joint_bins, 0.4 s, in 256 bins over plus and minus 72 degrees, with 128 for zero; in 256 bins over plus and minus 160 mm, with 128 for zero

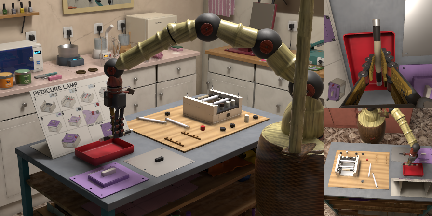R joints -29 44 20 56 -1 59 -52, 694 371 95, 0 -1 -100, -99 14 0, 14. Torso joints 264. Base. Camera -692 1731 844, 61 -73 -31, -77 -64 0

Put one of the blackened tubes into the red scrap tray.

125 134 127 123 128 128 131 0 128 128 128 128
